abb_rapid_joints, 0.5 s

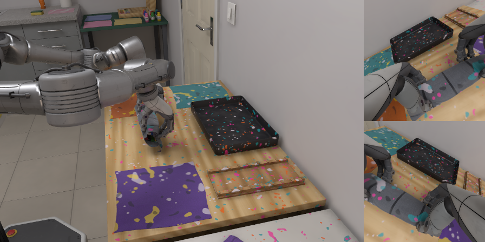R joints 86 52 -85 92 -93 64 -116, 607 -90 879, -37 16 -92, 93 0 -37, 37, tips 14 24 134, 25 77 136, 6 78 135, -11 72 132. L joints 58 36 -48 112 59 -99 78, 607 59 879, -37 -16 -92, -93 0 37, 37, tips 14 -24 134, 25 -78 136, 6 -78 135, -11 -79 131. Torso joints 632. Base. Camera 524 -1008 1427, 17 85 -49, 97 -22 -4
T_ROB_R: MoveAbsJ [86.4,52.2,-85.2,92.0,-93.3,63.8,-116.4], vmax, fine, tool0;
T_ROB_R: g_MoveTo 37.0;
T_ROB_R: Set_thumb [14.2,24.3,134.1];
T_ROB_R: Set_index [24.5,77.3,135.5];
T_ROB_R: Set_middle [6.0,77.8,135.0];
T_ROB_R: Set_ring [-11.2,71.5,131.5];
T_ROB_L: MoveAbsJ [57.5,35.8,-47.7,111.8,59.0,-98.7,77.5], vmax, fine, tool0;
T_ROB_L: g_MoveTo 37.2;
T_ROB_L: Set_thumb [14.2,-24.4,134.3];
T_ROB_L: Set_index [25.0,-77.5,135.5];
T_ROB_L: Set_middle [6.5,-78.0,135.4];
T_ROB_L: Set_ring [-10.9,-79.3,131.1];
Set_torso [632.5];
Set_base [0.0,0.0,0.0];

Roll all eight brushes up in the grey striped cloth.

T_ROB_R: MoveAbsJ [85.6,51.2,-85.3,90.0,-92.2,64.0,-118.0], vmax, fine, tool0;
T_ROB_R: g_MoveTo 22.2;
T_ROB_R: Set_thumb [15.3,36.7,131.9];
T_ROB_R: Set_index [23.9,68.7,133.7];
T_ROB_R: Set_middle [6.0,74.3,134.0];
T_ROB_R: Set_ring [-11.1,71.7,131.4];
T_ROB_L: MoveAbsJ [57.4,35.4,-47.9,110.2,59.5,-98.3,76.7], vmax, fine, tool0;
T_ROB_L: g_MoveTo 22.0;
T_ROB_L: Set_thumb [14.4,-30.1,132.9];
T_ROB_L: Set_index [24.9,-73.9,134.7];
T_ROB_L: Set_middle [6.4,-76.3,135.3];
T_ROB_L: Set_ring [-10.9,-79.8,131.1];
Set_base [-0.1,0.0,0.0];
